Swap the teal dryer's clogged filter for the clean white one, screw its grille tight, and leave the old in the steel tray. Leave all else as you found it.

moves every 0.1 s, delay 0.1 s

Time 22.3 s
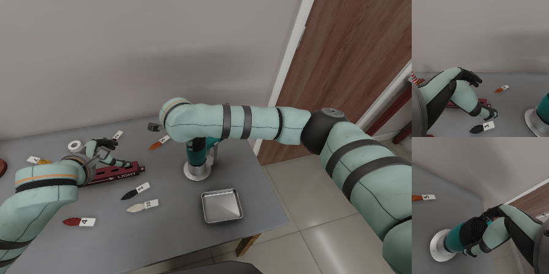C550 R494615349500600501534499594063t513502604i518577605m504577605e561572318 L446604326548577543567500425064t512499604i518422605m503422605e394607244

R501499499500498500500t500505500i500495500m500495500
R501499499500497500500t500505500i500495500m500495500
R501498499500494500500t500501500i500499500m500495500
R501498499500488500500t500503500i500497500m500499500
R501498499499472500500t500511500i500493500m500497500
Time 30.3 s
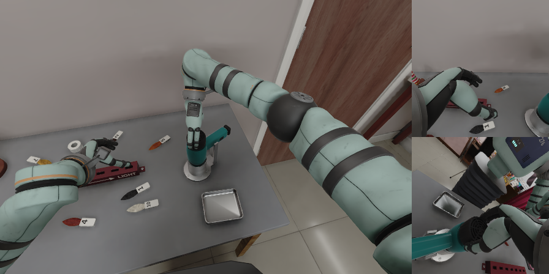C550 R494614349499600499489499401052t514506605i518571606m503570606e542563319 L447604326548577543567500425064t512499604i518422605m503422605e395607244

hold
hold
hold
R501494498
R501491498
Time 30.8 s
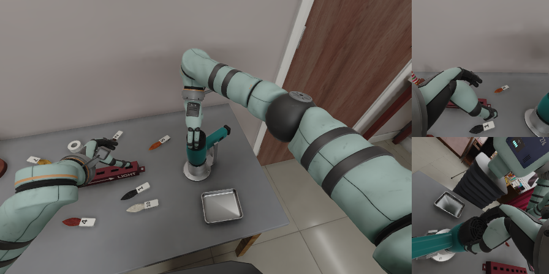C550 R494614349500600500489500401052t514506605i518571606m503570606e541563319 L446604326548577543567500425064t512499604i518422605m503422605e394607244

hold
R501493498
hold
hold
hold
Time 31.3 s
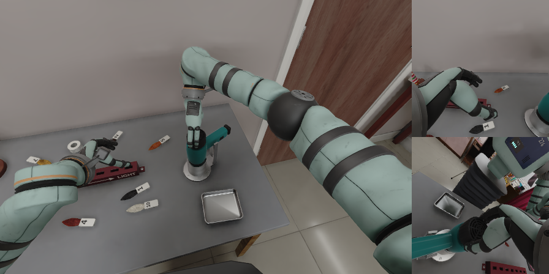C550 R494613349500600500489500401052t514506605i518571606m503570606e541563319 L446604326548577543567500425064t512499604i518422605m503422605e394607244

hold
R501499498t500514499i499491499m500496499
R501502498500502500500t499500500i500499500m500499500
R501501498500503500500t500499500i500501500m500501500
R501499498501502500500t500499500i500502500m500502500
R501499498501502500500t500499500i500502500m500503500
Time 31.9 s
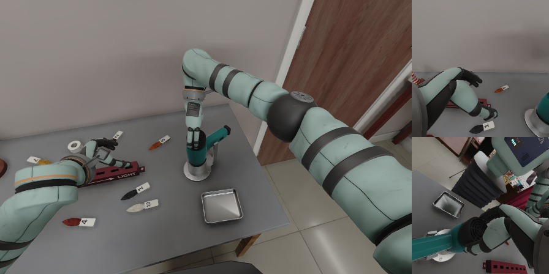C550 R494614349500600500486499401056t513504605i518572606m503571606e541563319 L446604326548577543567500425064t512499604i518422605m503422605e394607244

R501499499500506500500t500498500i500503500m500503500
R502499499500524500500t500493500i500507500m500508500
R502499498500542500500t500495500
R503498499500550500500t500497500
R503498499500551501500
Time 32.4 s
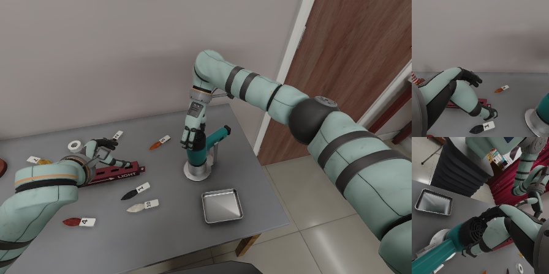C550 R494614349501600500445501417069t513498605i518579606m503579606e553567320 L447604326548577543567500425064t512499604i518422605m503422605e395607244

R501499499500552501500e550507493
R500499499500552501500
R500499499500552501500
R501498499500551501500
R501499498500551501500
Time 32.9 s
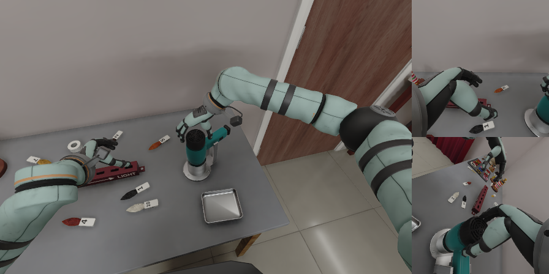C550 R494614349501600500400501500070t513498605i518580606m503580606e579569316 L446604326548577543567500425064t512499604i518422605m503422605e394607244

R500499498500551501500e510495498
R499498498500551501500
R500498499501551501500
R500498500501552500500
R500498500501548500500
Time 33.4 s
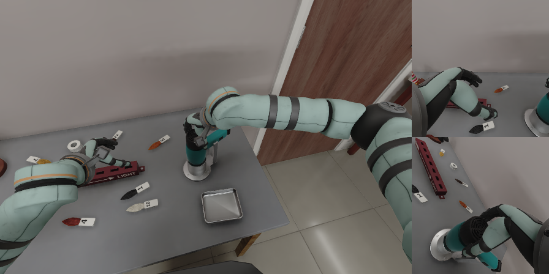C550 R494614349500600499444500583070t513498605i518580606m503580606e582566316 L446604326548577543567500425064t512499604i518422605m503422605e394607245

R500498500501530500500
R500498499
hold
hold
Rt500502500i499498500m500498500
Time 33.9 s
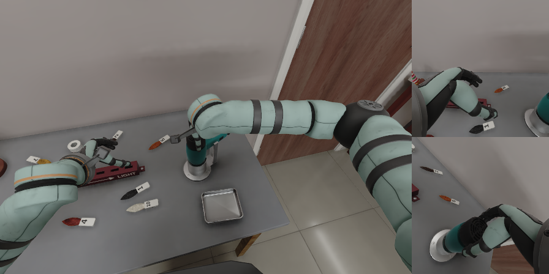C550 R494614349500600500477500597070t513498605i518580606m503580606e575567318 L446604326548577543567500425064t512499604i518422605m503422605e394607244

R501499499500498500500t500504500i499496500m500496500
R500499499500497500500t500504500i500496500m500496500
R500498499500497500500t500504500i500496500m500495500
R501498499500498500500t500504500i500496500m500495500
R501499499500497500500t500504500i500496500m500495500
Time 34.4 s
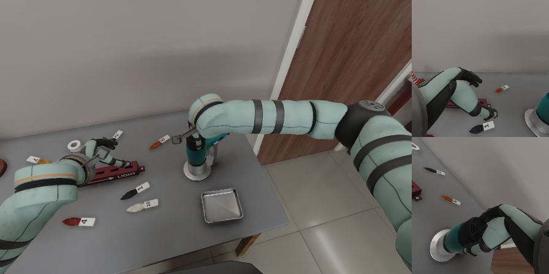C550 R494614349500600500473500596060t513503605i518575605m503575606e575567318 L446604326548577543567500425064t512499604i518422605m503422605e394607244

R501499499500494500500t500504500i500496500m500495500
R501498499500488500500t500504500i500501500m500498500
R500498499500473500500i500498500
R500499498500458500500t500512500i500492500m500496499
R501499498500451500500t500521498i500485499m500492499
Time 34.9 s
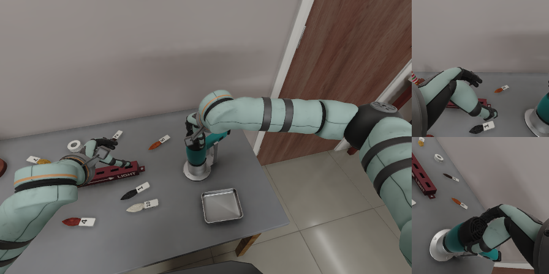C550 R494614349500600500444500583055t513506605i518574605m503572606e580567317 L446604326548577543567500425064t512499604i518422605m503422605e394607244

R501498499500450500500t501524496i500483498m501491498
R501498500500451500500t502524496i499482498m501489498
R500498500500451501500
R500498499500450501500
R500498499500450500500t502525496
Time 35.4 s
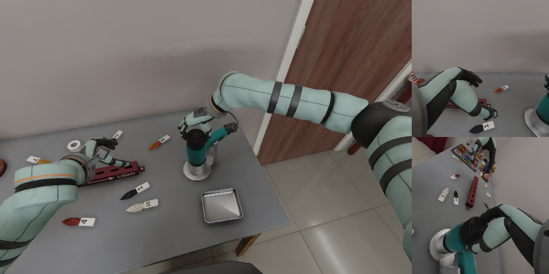C550 R494614349500600500400500494052t513508605i518572605m503571605e580566317 L446604326548577543567500425064t512499604i518422605m503422605e394607244

R500498499500450500500
R500498498500450500500
R500498498500450500500
R500498498500450500500
R500498498501450499500
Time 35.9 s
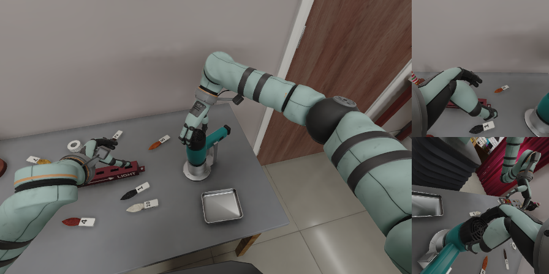C550 R494614349499600499439499421052t513508605i517572605m503571605e562566320 L446604326548577543567500425064t512499604i518422605m503422605e394607244

R500498498501453499500
R500497498501471499500
hold
hold
R503499499
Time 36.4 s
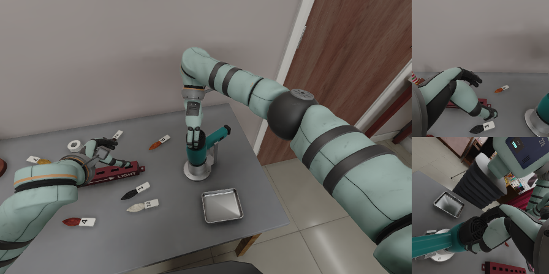C550 R494614349500600500489500401052t513507605i517572605m503571605e541562319 L447604326548577543567500425064t512499604i518422605m503422605e395607244

R502498499
R501495499
R501492498
R501494498
hold
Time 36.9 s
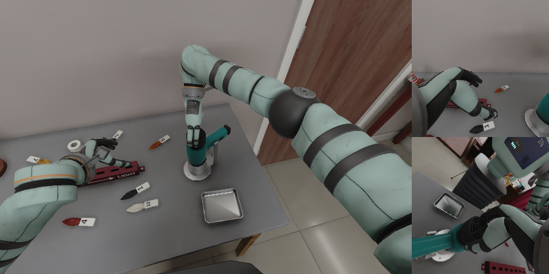C550 R494612349500600500489500401052t513507605i517572605m503571605e542561319 L447604326548577543567500425064t512499604i518422605m503422605e394607244

hold
R501492499500506500500
R501486499500513500500
R503484499500516500500
R505485501500516500500
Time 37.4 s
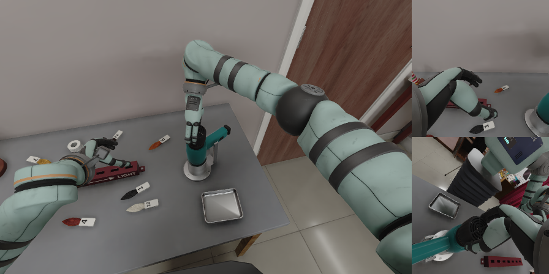C550 R494608349500600500476500403051t513507605i517572605m503571605e545560320 L447604326548577543567500425064t512499604i518422605m503422605e395607244

R512489508500517501500
R520494515500517501500 L504499500
R526497519500517500500e516504500 L520500507500498500500e517506518
R528498521500517500500 L538500514500495500500e537512532
R528501521500517500500 L546500516500494501500e548514535
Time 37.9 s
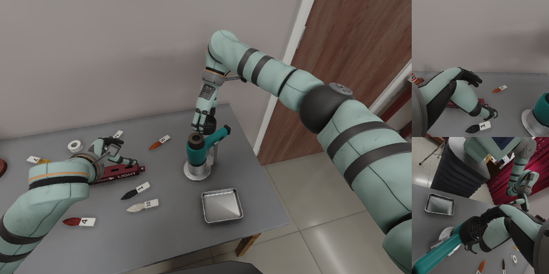C550 R505605358500600500444500417051t513507605i517572605m503570605e559561321 L455605330546577544569500428064t512499604i518422605m503422605e403610252

R525505519500516500500 L548500516500494501500e550511532
R519514514500513500500 L547500515500494500500e550506528
R513521509500509500500 L545500514500494500500e547502525
R506523503501506500500 L541500514500495500500e543498521
R501521500501504500500 L536500513500496500500e537495517
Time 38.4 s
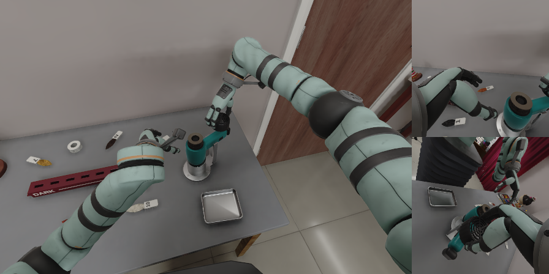C550 R513613365500600499427499431051t513507605i517572605m503570605e562563320 L477605338541577548576500435064t512499604i518422605m503422605e424614264

R500516498 L530500510500496500500e528494514
R499512498500502500500 L523500507500497500500
R499509498 L511499503
R499506498 L502498500
R499502498
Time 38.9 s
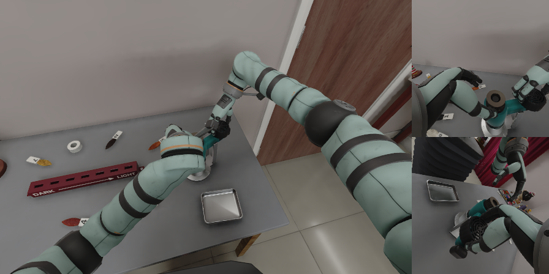C550 R513621365500600499425499434051t513507605i517572605m503570605e561568319 L489606343538578550580500440064t512499604i518422605m503422605e439612270

hold
Rm500492499 L499499499
hold
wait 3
L498499499
hold
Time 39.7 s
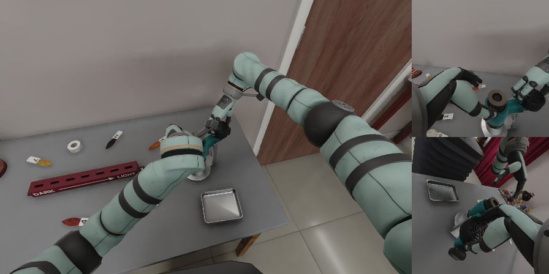C550 R513621366499600499425499434051t513507605i517571605m503570605e561568320 L489606343538578550580500439064t512499604i518422605m503422605e439612271

hold
hold
L503507505t500498500
L507515511t501488501i500507501m500504500
L508515511t500497500i500502500m500502500
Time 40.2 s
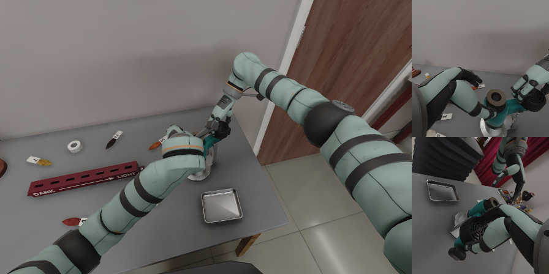C550 R513621366499600499425499434051t513507605i517571605m503570605e561568320 L490609345538578550580500439063t512498604i518422605m503422605e438611271

L506512509t500491500i500505500m500503500
L505509506t500503500i500500499e498495506
L503506504t500503500e498495505
L501503502e499497503
L500500500i500499500e499499502
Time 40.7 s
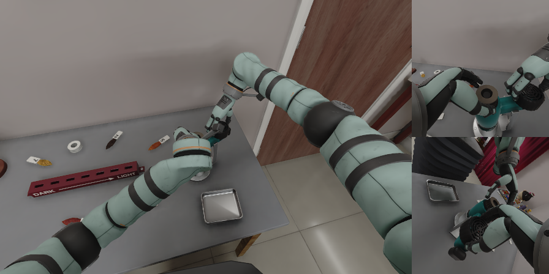C550 R513621366499600499425499434051t513507605i517571605m503570605e561568319 L493615349538578550580500439056t513495605i518426605m504426605e438609274

hold
hold
Lt500498500i500504500m500503500
Lt500496500i500506500m500505500
Li500506500m500505500
Lt500496500i500506500m500505500
